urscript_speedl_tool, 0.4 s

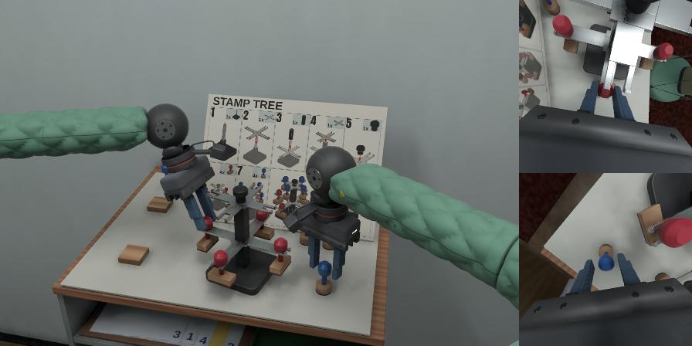R 119 658 837, 0 100 0, -74 0 67, 43. L -118 614 938, 33 93 -18, -46 0 -89, 27. Camera 726, -1 48 88, 100 1 0

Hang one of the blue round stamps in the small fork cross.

speedl(in_tool([0.001, 0.000, -0.006, 0.00, 0.00, 0.00]), a=5) # right
rq_move(254) # right
speedl(in_tool([-0.002, 0.001, -0.006, 0.00, 0.00, 0.00]), a=5) # left
rq_move(156) # left
